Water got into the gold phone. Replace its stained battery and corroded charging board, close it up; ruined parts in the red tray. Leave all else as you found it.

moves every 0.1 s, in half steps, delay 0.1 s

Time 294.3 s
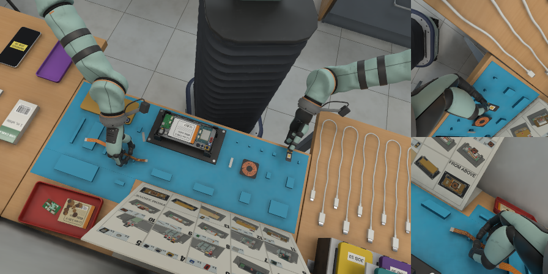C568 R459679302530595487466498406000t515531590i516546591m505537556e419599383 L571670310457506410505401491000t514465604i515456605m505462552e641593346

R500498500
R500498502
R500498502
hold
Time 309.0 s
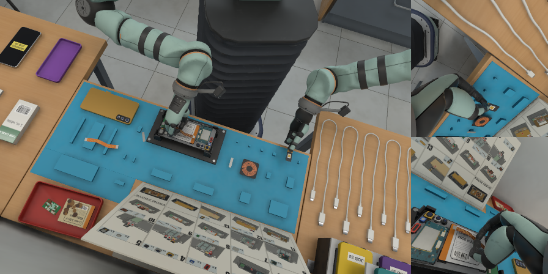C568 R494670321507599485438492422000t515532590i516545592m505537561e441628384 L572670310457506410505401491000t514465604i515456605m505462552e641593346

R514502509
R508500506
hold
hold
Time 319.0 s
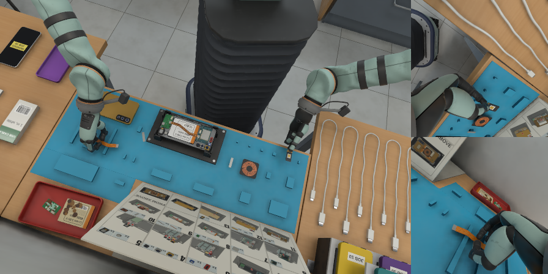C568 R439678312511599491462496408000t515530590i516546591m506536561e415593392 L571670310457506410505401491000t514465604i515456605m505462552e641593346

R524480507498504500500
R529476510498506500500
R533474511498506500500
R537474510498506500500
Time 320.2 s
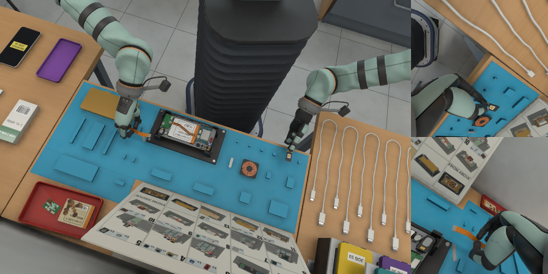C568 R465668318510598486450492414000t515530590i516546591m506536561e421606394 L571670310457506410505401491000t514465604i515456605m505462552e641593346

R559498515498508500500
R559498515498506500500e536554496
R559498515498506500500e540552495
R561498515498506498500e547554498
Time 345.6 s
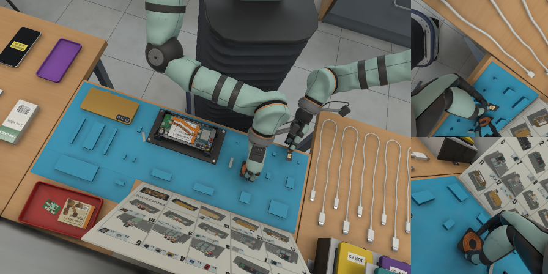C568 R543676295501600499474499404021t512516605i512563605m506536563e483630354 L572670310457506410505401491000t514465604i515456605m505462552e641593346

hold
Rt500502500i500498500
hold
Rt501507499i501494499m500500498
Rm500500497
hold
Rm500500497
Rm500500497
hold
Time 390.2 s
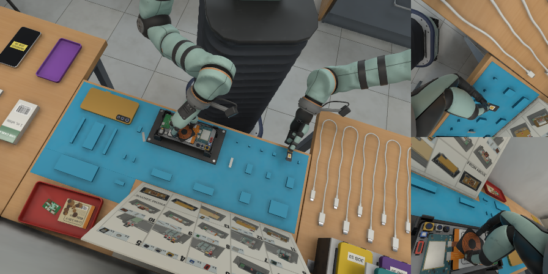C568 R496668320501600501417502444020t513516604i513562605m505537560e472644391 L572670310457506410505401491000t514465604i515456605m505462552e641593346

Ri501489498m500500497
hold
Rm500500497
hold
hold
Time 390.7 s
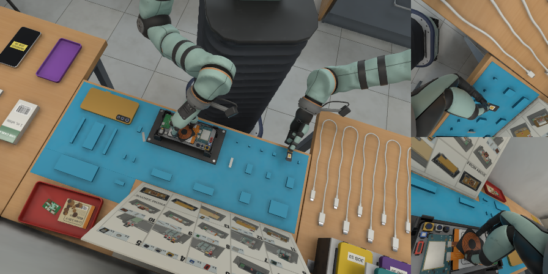C568 R496668319501600501417501444020t513516605i513561605m505537556e472644391 L572670310457506410505401491000t514465604i515456605m505462552e641593346

Rm500500498
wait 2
R498500502m500501499
hold
R498498502
hold
R500496502
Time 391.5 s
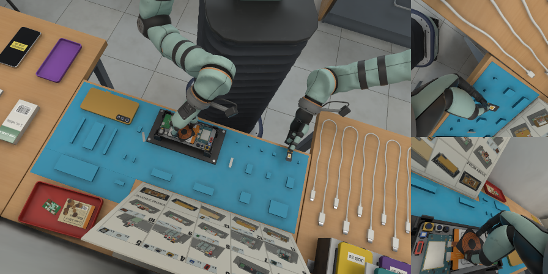C568 R496668320501600501417502444013t513521604i513556604m505538553e472644391 L572670310457506410505401491000t514465604i515456605m505462552e641593346

R500494500t499496501i499505502m500499509
R500494500i499507502
R500494502
Rm500500502
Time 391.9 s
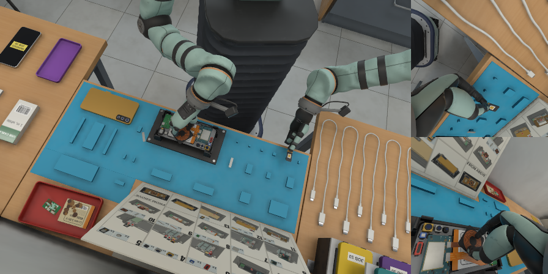C568 R496667319501600501417502444012t513522604i513557605m505536561e473644391 L572670310457506410505401491000t514465604i515456605m505462552e641593346

Rm500500501
Rt500502500
R498498500500498500500t500503500i500499500
R496496499500496500500t501512498i501490498m500500499
R496496499500496500500t500502500i500498500m500501500
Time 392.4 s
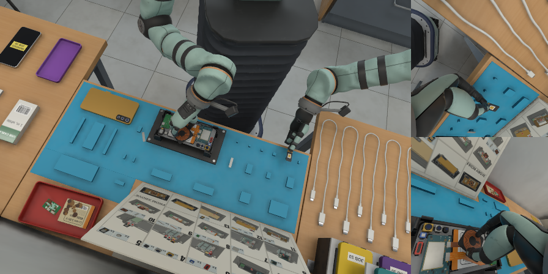C568 R496667319501600501418502443012t513522604i513558605m505536562e472644390 L572670310457506410505401491000t514465604i515456605m505462552e641593346

R496498501500496498500t501506499i501494499
R496498501500496498500t499496501i499502501m500500501
R496498499500496500500
R498500498500496500500
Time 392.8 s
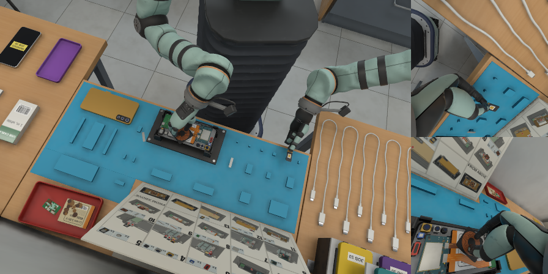C568 R495667319502600501419502441006t513526604i513553605m505537562e470643390 L572670310457506410505401491000t514465604i515456605m505462552e641593346

R498502500t500498500
hold
hold
hold
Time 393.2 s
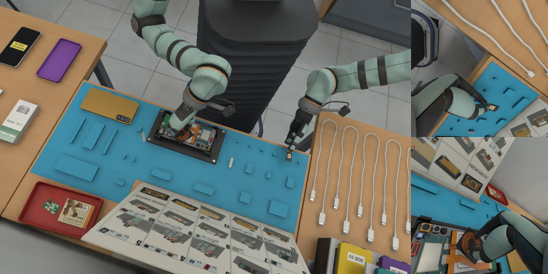C568 R495668319502600501420502440009t513523604i513555605m506536563e469643390 L572670310457506410505401491000t514465604i515456605m505462552e641593346

R500500502
hold
Ri500501500
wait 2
R500500502500498500500
R500500502500494500500
R501500504500488500500
R501500504500484500500
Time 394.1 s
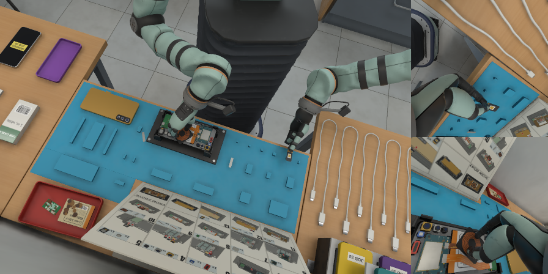C568 R495668319501600501422502437009t513524604i513555605m506536563e466642390 L572670310457506410505401491000t514465604i515456605m505462552e641593346

R501500504500482500500
R501500504500482500500
R501500506500482500500e461484492
R501500506500480500500t499499501
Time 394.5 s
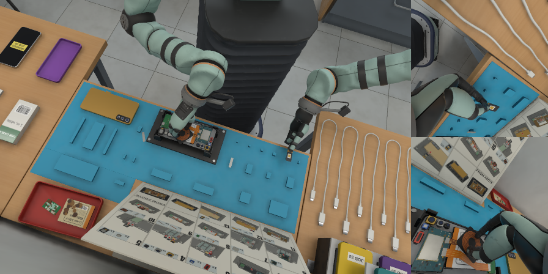C568 R495668319501600501431501427009t513524604i513556605m506536563e459640388 L572670310457506410505401491000t514465604i515456605m505462552e641593346

R501500504502480498500i500499501
R501500504502482498500
R501500506500482500500
R501502506500480500500i501498499
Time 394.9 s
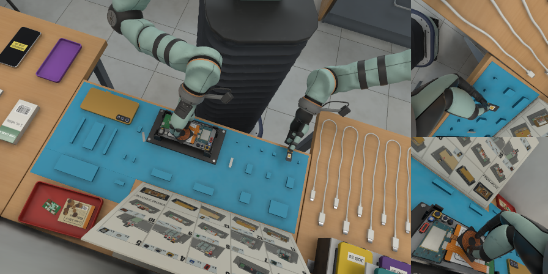C568 R495667320501600501442502418010t513524605i512556606m506536563e452636387 L572670310457506410505401491000t514465604i515456605m505462552e641593346

R501502504500480500500t499499500
R501502506500480500500
R501500506502480500500
R501500506502480500500t498498500e471476488
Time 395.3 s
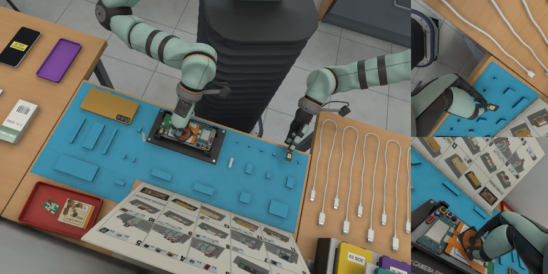C568 R495668320501600501455501411008t513524605i513555605m506536563e446632386 L572670310457506410505401491000t514465604i515456605m505462552e641593346

R501500504500482500500
R501500504500484500500
R501500504500488500500
R501500504500492500500t499498500
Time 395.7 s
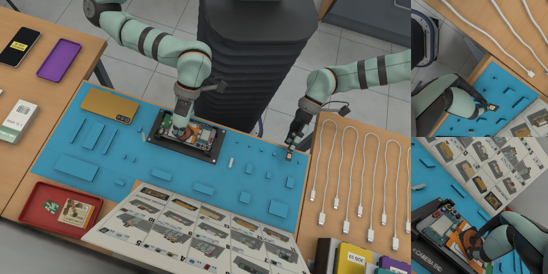C568 R496668321500600501467501406009t513524605i513554605m506536563e441628385 L572670310457506410505401491000t514465604i515456605m505462552e641593346

R501500504500494498500
Ri499501500
R500500502
hold
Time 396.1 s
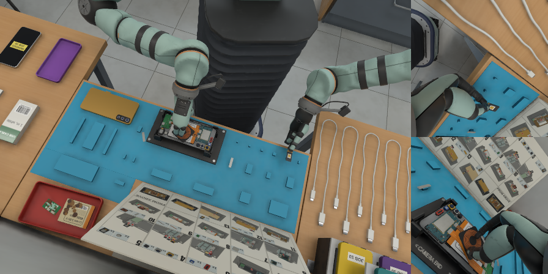C568 R496668321501600501470501405009t512523604i513554605m506536563e440627385 L572670310457506410505401491000t514465604i515456605m505462552e641593346

hold
R500496502500502500500i500501501
R500492500500504498500
R500492500497508495500t501500500
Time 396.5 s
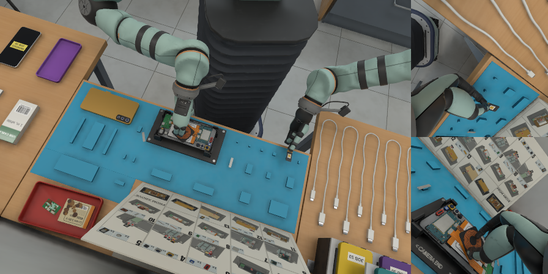C568 R496667321502600501469502405011t512522605i513555606m506536563e440628385 L572670310457506410505401491000t514465604i515456605m505462552e641593346

R500494500494514493500t501501500
R500496500493518489500
R500498500493520487500
R500496500491522486500i500500499e505508515
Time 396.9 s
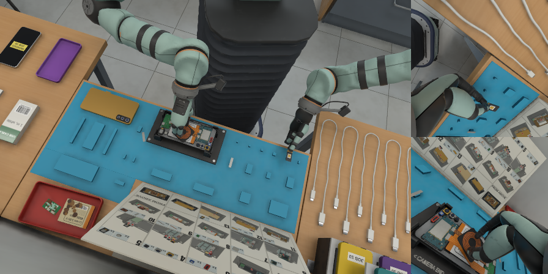C568 R496667320509599496457500410010t512523605i513556606m506536563e442630388 L572670310457506410505401491000t514465604i515456605m505462552e641593346

R500496500491522486500
R500496498491522486500
R500498500491522486500
R500498500493520487500
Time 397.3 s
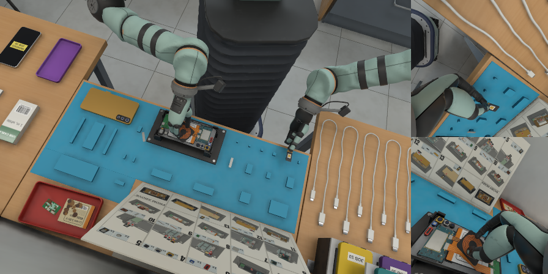C568 R496667319519597487442500419010t512523605i513555605m506536563e444632392 L572670310457506410505401491000t514465604i515456605m505462552e641593346

R500496500493520487500
R500496500493516489500
R502498500494512493500
hold
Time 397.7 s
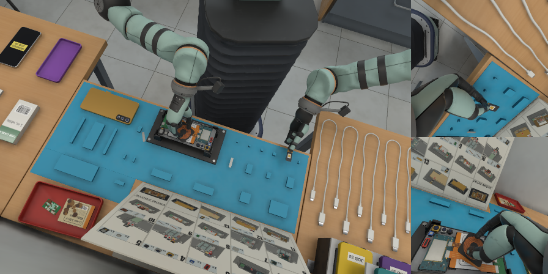C568 R496666319525595480432502426010t512523605i513555605m506536563e446634395 L572670310457506410505401491000t514465604i515456605m505462552e641593346

R500498502
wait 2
Rt500499500i500502501
Rt500492501i499510502
Rt500480502i499522502
Rt500472500i500528499
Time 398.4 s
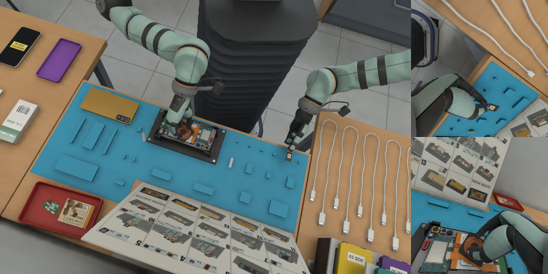C568 R496666319525595479432502427013t512522605i513558606m506536563e447634396 L572670310457506410505401491000t514465604i515456605m505462552e641593346

Rt501474497i501523496
hold
Rt500492498
hold
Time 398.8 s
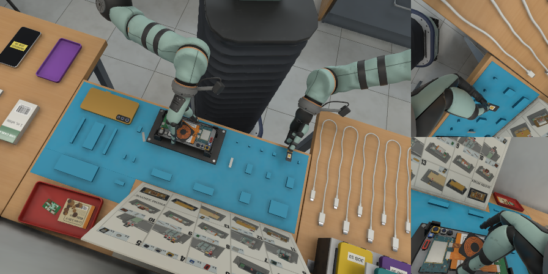C568 R496666319525595479432502427056t513491604i513585605m505536563e447634396 L572670310457506410505401491000t514465604i515456605m505462552e641593346

hold
hold
R500498502t500505501i500495499
R500500502t500509500i500489492
R500502502t500512495i500488490
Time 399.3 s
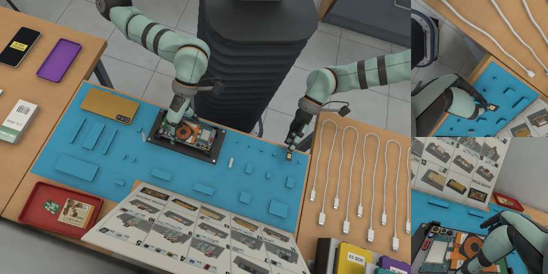C568 R496667319525595479432502427051t513494604i513579604m505536563e447634396 L572670310457506410505401491000t514465604i515456605m505462552e641593346

R500502502t500513488i500491487
R500502502t500510488i500497494
R500502502t500504493i500498496
R500502502t500501499i500499499e495496495
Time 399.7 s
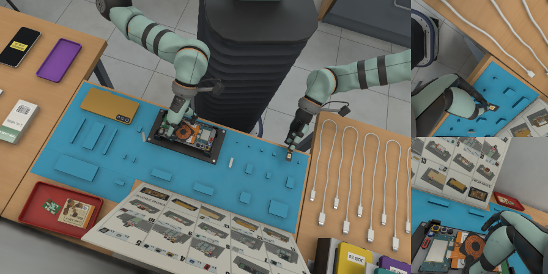C568 R496668319525595480432502427033t513508593i513570593m505536563e447634396 L572670310457506410505401491000t514465604i515456605m505462552e641593346

R500502502t500504500i500495498m500500498
R500502502t500501499i499500500m499500500
R500502502t500501498i500501500
R498502502m500500501
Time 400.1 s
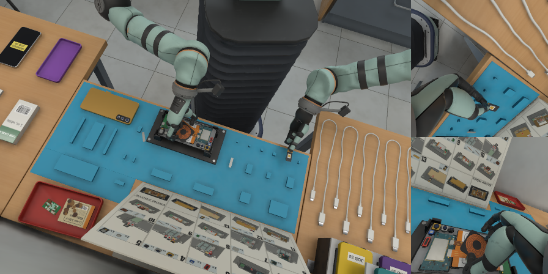C568 R497669319525595479432502427030t513509592i513569592m505536562e446634395 L572670310457506410505401491000t514465604i515456605m505462552e641593346

R498502502
R500502502
R500502502
hold
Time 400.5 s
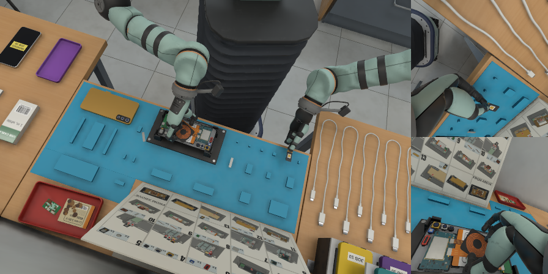C568 R496670319525595479432502427031t513509591i513569592m505536563e446634395 L572670310457506410505401491000t514465604i515456605m505462552e641593346

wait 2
Rt500501500i500499500
R498498502498500500500t500504500i500496499m500500498
Rt500501500i500499500m500500499
R499500504t500505499i500495499m500500498
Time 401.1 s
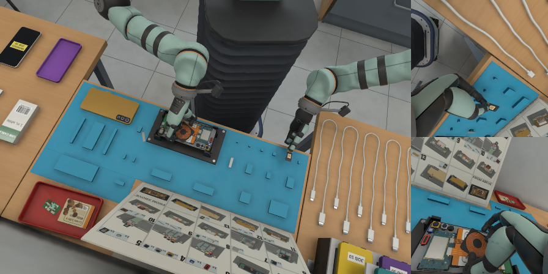C568 R496670319525595479432501427028t513511591i513567591m505536561e446634396 L572670310457506410505401491000t514465604i515456605m505462552e641593346

R499500504t500499499i500501500m500500501
R499498504498500502500
hold
hold
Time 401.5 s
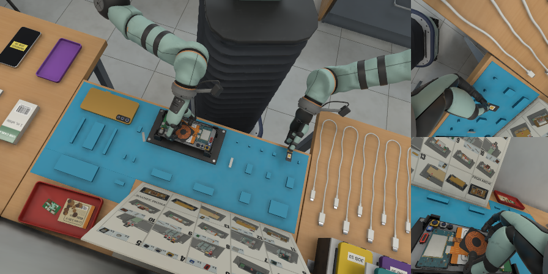C568 R496671320524595478432500427029t513511590i513568591m505536562e445634396 L572670310457506410505401491000t514465604i515456605m505462552e641593346

hold
R500498500502500498500
R498500500503500497500
R498500500502500498500
R500500502
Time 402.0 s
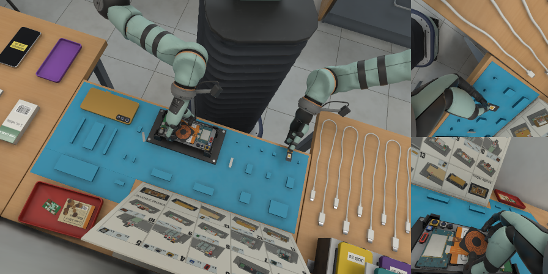C568 R496671319525595480432502427029t513511590i513568591m505536562e445633396 L572670310457506410505401491000t514465604i515456605m505462552e641593346

hold
R500498502
hold
Rt500499500
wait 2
R500500502
R500502502
hold
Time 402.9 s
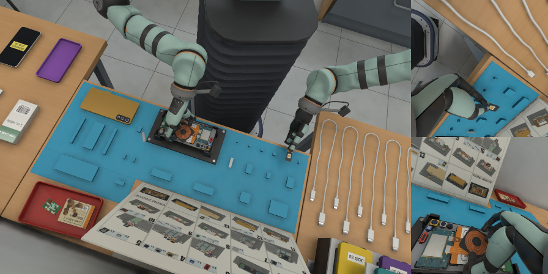C568 R496671319526594479432502427029t513511591i513568591m505536562e445633396 L572670310457506410505401491000t514465604i515456605m505462552e641593346

Rt499499500
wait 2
Rt500504500i500498500
Rt500503500i500497500m500500499
Rt500504500i500496500m500500497
Rt500505500i501496500
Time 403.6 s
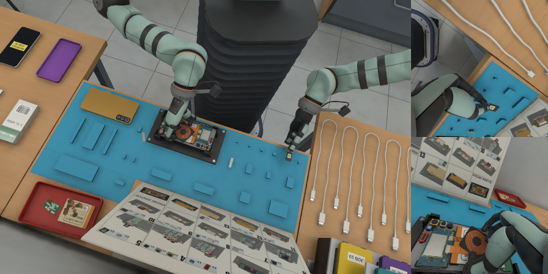C568 R496671320526594480432503427027t514511591i513566591m505536562e445633396 L572670310457506410505401491000t514465604i515456605m505462552e641593346

Rm500500497
Rm500500497
Ri500496499
Rm500500497
hold
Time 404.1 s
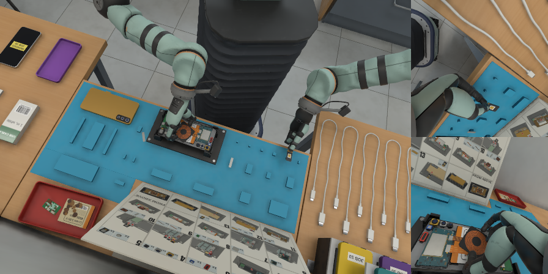C568 R496671320526594480432503427027t514511591i513566591m505537556e445633396 L572670310457506410505401491000t514465604i515456605m505462552e641593346

hold
Rt500505499m500501498
hold
hold
hold
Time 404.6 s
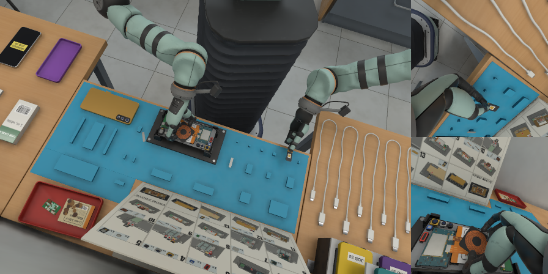C568 R496671320526594480432502427027t514512591i513567591m505538554e445633396 L572670310457506410505401491000t514465604i515456605m505462552e641593346

R500502500500498500500
R500502500500494500500t499503500m500500501
R500500500500490500500i501496500
R500500502500488500500
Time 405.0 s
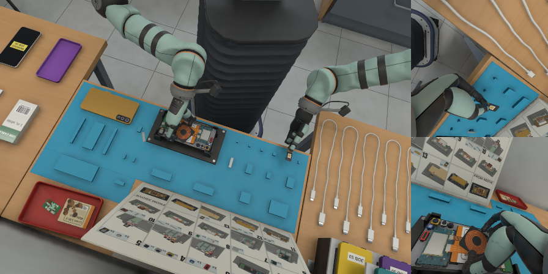C568 R496671319526594481435502424027t514512591i513567591m505538555e443632396 L572670310457506410505401491000t514465604i515456605m505462552e641593346

R498500502500486500500i500497500m500499501
R499500504500484500500e473478490
R501500504500484500500m500500501
R501502504502484500500m500500501
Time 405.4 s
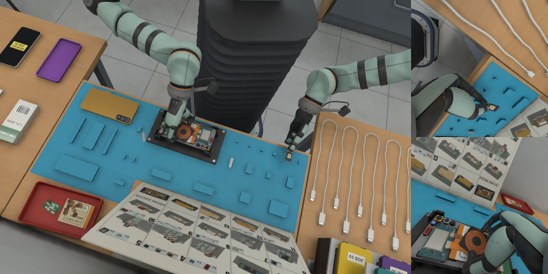C568 R496671320528595484444502417027t514512591i513567591m505537556e438628394 L572670310457506410505401491000t514465604i515456605m505462552e641593346

R501502504502484500500
R501502504500484500500m500500501
R501500504500484500500t498503499
R500500502500484500500
